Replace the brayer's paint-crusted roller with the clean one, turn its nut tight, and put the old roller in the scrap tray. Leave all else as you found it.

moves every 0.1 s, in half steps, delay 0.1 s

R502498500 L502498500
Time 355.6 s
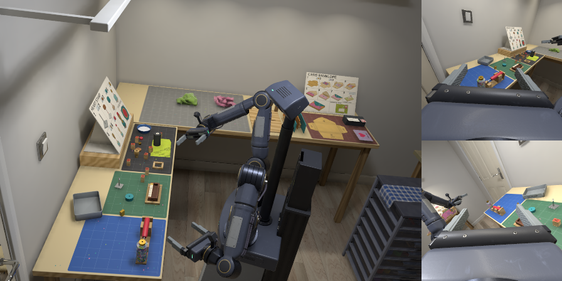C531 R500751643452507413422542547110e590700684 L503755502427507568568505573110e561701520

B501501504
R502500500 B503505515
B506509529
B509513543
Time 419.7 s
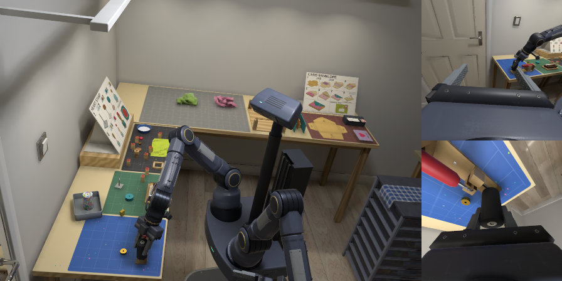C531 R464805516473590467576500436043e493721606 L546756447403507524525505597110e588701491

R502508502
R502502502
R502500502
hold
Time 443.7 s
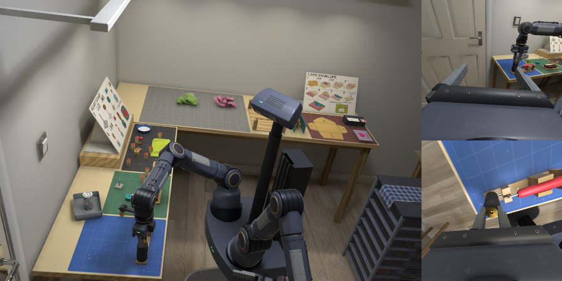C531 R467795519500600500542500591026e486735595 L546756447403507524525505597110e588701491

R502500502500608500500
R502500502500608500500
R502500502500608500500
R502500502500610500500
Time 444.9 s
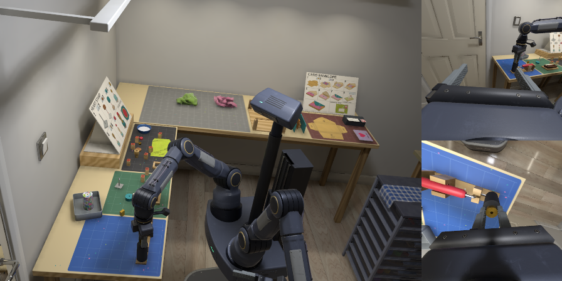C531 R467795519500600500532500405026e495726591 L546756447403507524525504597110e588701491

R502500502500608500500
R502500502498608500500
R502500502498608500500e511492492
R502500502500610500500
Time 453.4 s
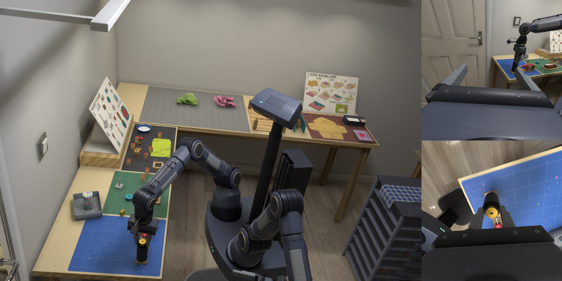C531 R466795519500600500401500515037e504719585 L546755447403507524525505597110e588701491

R502498502500454500500
R502498502500408500500
R500498502500392500500
R502498502500392500500
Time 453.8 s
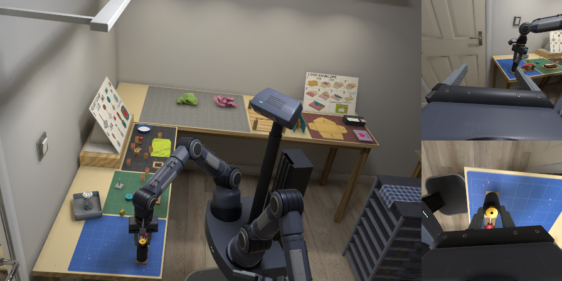C531 R466795519500600500408500462037e502721587 L546755447403507524525505597110e588701491

R502500502500390500500
R501500504500394500500e478516513
R502498502500396500500
R502498502500394500500
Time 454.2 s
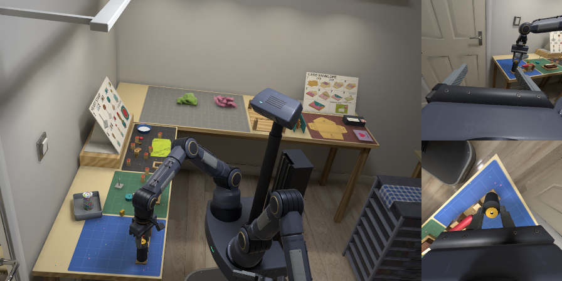C531 R467795519500600500465500406037e498723590 L546756447403507524525504597110e588701491

R502498502500392500500
R502498502500394500500
R502498502500392500500e478518509
R502500502500392500500
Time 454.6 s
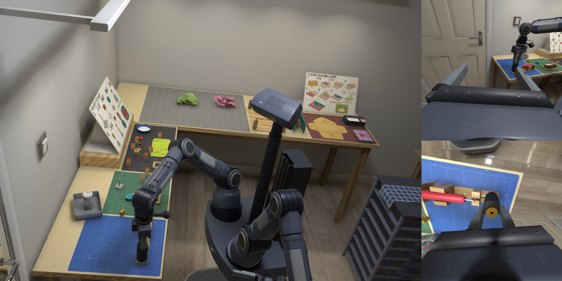C531 R467795519500600500536500407037e495725591 L546755447403507524525505597110e588701491

R500500502500392500500
R502498500500392500500
R502498502500392500500
R502498502500394500500
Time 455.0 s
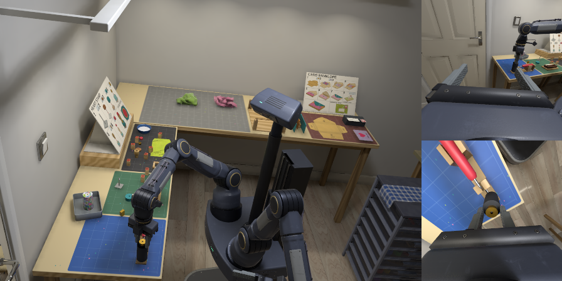C531 R467795519500600500596500473037e491729593 L546755447403507524525505597110e588701491

R502500502500394500500e483520506
R502500502500394500500
R502498502500392500500
R502498502500394500500
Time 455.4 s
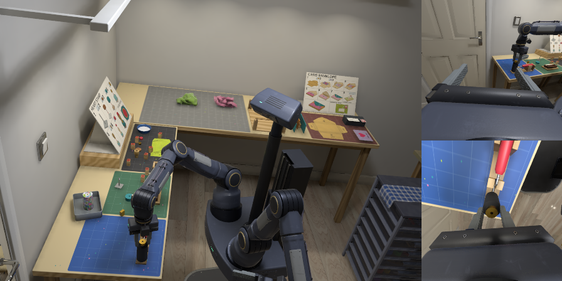C531 R467795519500600500591500542037e488732594 L546755447403507524525505597110e588701491

R502498502500392500500e485520504
R500498502500394500500
R500500502500392500500
R502498502498398502500
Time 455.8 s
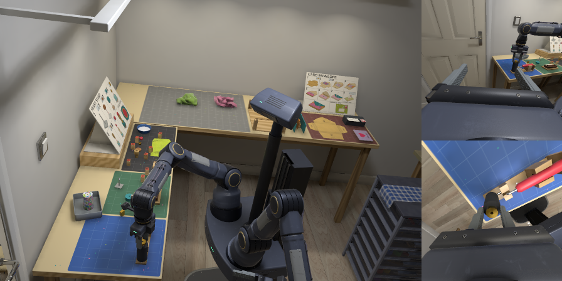C531 R466795519500600501519499598037e485737595 L546755447403507524525505597110e588701491

R502498502498440500500
hold
R502500500500498500500
R502498502500500502463
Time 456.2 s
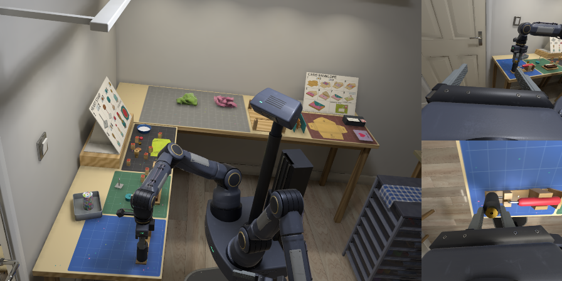C531 R466795519501600500493500600037e484738595 L546756447403507524525505597110e588701491

R502498502
hold
hold
hold
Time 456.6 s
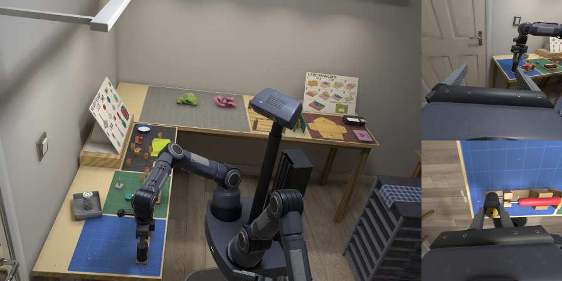C531 R466795519500600500493500600026e484737595 L546755447403507524525505597110e588701491

hold
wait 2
R502498502500540500500e500500498
R502498502500582500500
R502498502500594500500
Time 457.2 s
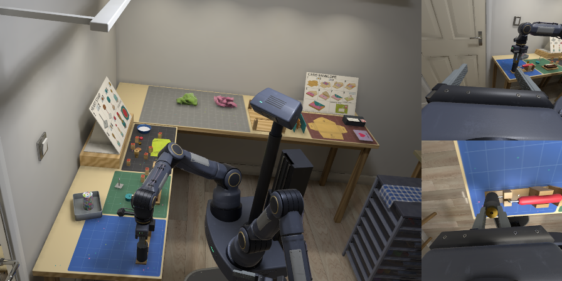C531 R466795519500600500515500599025e485736595 L546755447403507524525505597110e588701491

R502498502500594500500
R502498502500596500500
R502498502500594500500e507492497
R502500502500596500500
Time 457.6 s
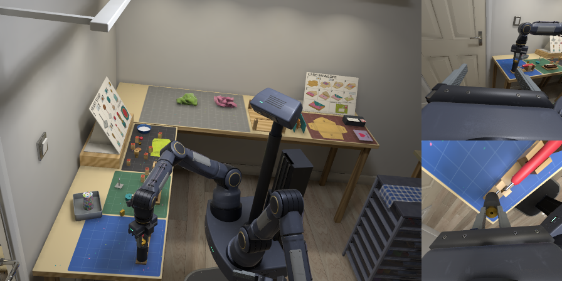C531 R467795519500600500577500564025e487733594 L546755447403507524525505597110e588701491

R502500502500596500500
R502500502500598500500
R502500502500596500500
R502500502500596500500
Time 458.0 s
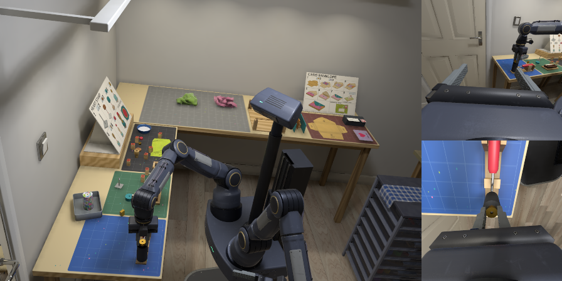C531 R467795519500600500600500506024e489731594 L546755447403507524525505597110e588701491

R502500502500596500500e509492495
R502500502498594500500
R502500502498596500500
R502500502500596500500
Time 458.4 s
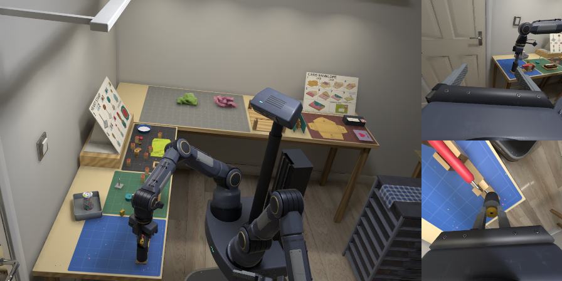C531 R466795519500600500578500437024e492728593 L546756447403507524525505597110e588701491

R502500502500592500500
R502500502500570500500
R502500502498548500500
R502500502498536500500
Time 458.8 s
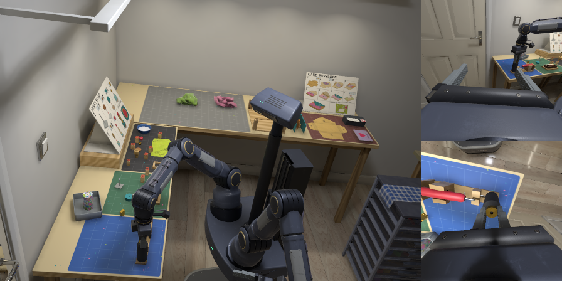C531 R466795519500600500520500402024e495725591 L546756447403507524525505597110e588701491

R502500502500534500500e500502498
R502500502500534500500
R502500502500534500500
R502500502500534500500
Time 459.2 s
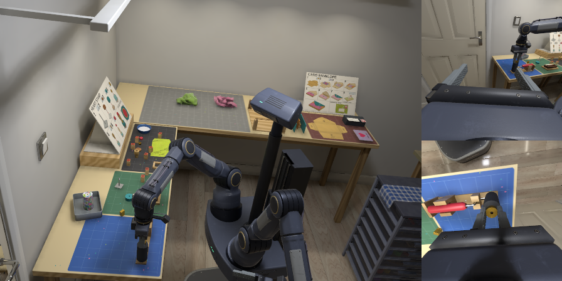C531 R467796519500600500497500400024e496725591 L546756447403507524525505597110e588701491

R502500502498534500500
R502500502500534500500
R502500502500534500500
R502498502500534500500
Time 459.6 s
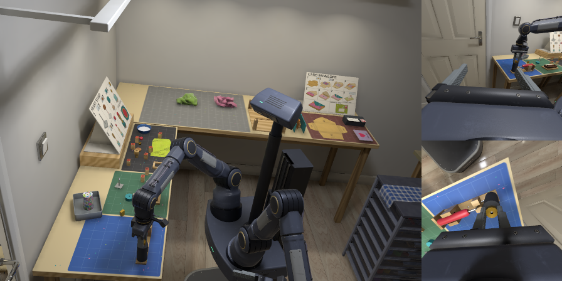C531 R467796519500600500468500405024e498723590 L546755447403507524525505597110e588701491

R502498502500534500500
R502498502500534500500
R502498502500534500500
R502498502500534500500
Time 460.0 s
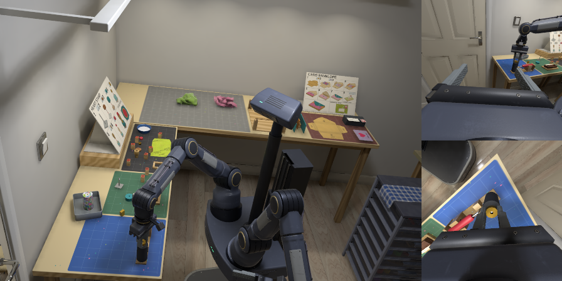C531 R467796519500600500447500415024e499722589 L546756447403507524525505597110e588701491

R502498502500536500500
R502498502500536500500
R502498502500534500500
R502498502500526500500
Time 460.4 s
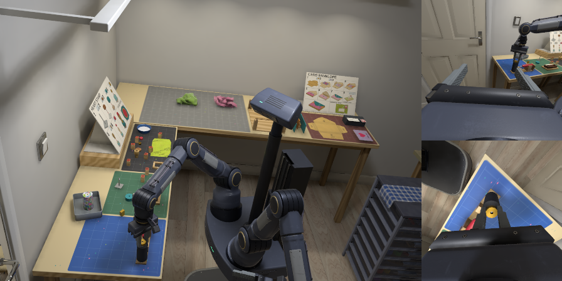C531 R466796519500600500425500434024e501721588 L546755447403507524525505597110e588701491

R502498502500498500500
hold
hold
hold
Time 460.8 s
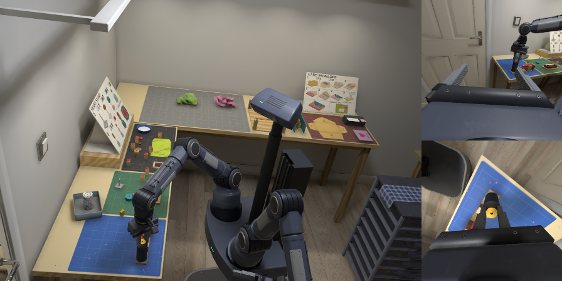C531 R466796519500600500424500435024e501721588 L546755447403507524525505597110e588701491

hold
R502498502500502500526
hold
hold
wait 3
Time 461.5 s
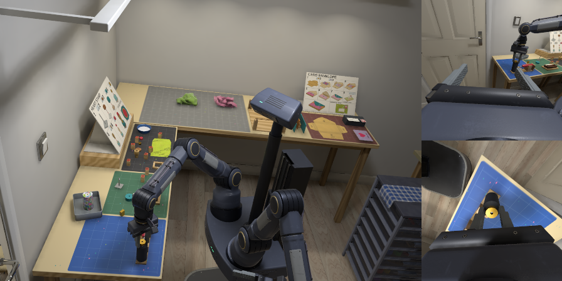C531 R466795519500600500424500436047e501721588 L546755447403507524525505597110e588701491

hold
R500480502495500505500
R498454502488500510530
R505430507481500515500
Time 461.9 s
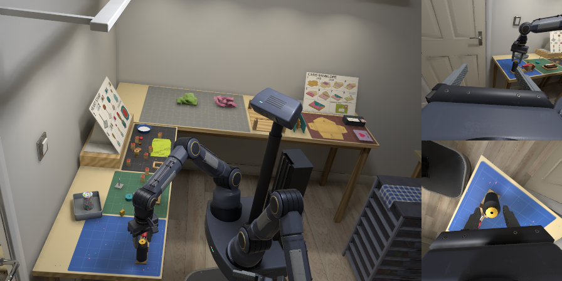C531 R466794519498600499423498436050e501720589 L546756447403507524525504597110e588701491

R516414517477500519500
R529418535475500520500
R539434548475498520500
R539452548479500517500
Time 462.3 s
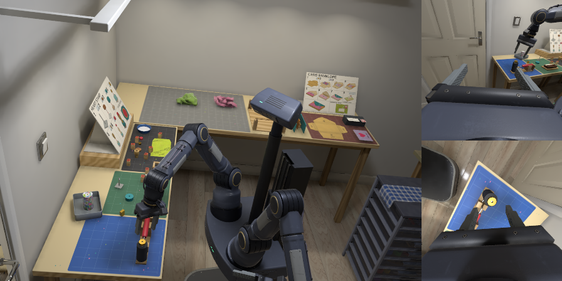C531 R470776524483597481426475438077e514705609 L546755447403507524525505597110e588701491

R533466537486500512500
R519482521493500507500
hold
hold
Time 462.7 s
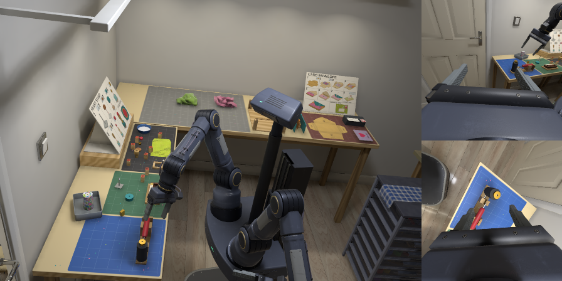C531 R476770530475593472428463441080e520700617 L546755447403507524525505597110e588701491

hold
hold
hold
hold
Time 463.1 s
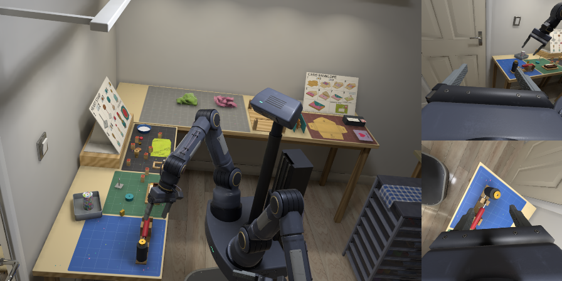C531 R476770530475593472428463441080e520700618 L546756447403507524525505597110e588701491

hold
hold
hold
hold
